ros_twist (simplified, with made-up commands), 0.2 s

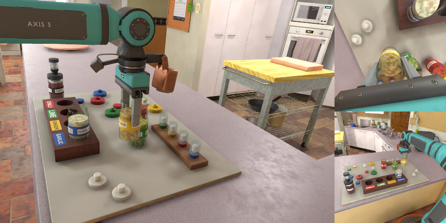R 531 15 155, 0 0 -100, -11 99 0, 58. Camera 345 -563 432, 42 82 -40, 90 -42 9

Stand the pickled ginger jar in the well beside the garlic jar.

twist: {linear: {x: -0.069, y: 0.100, z: 0.167}, angular: {x: 0.01, y: -0.01, z: -0.05}}
gripper: {position: 0.047}
